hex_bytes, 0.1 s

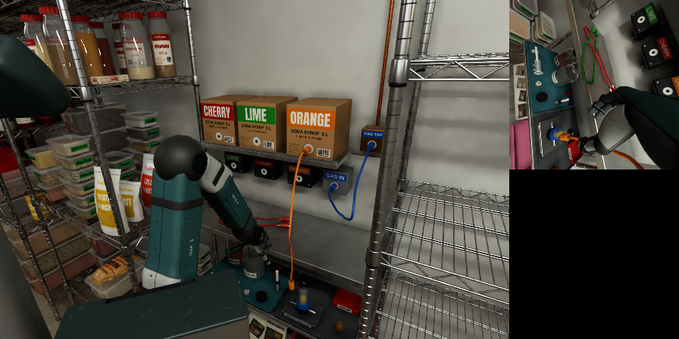R 19 654 809, 38 93 1, 3 -2 100, 47, tips 15 16 124, 24 78 126, 6 78 125. Base. Camera 1513, -2 37 93, 100 4 0

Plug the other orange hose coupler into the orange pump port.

8427EA8DE7D87FC85C839800800800800800800800800800800800800
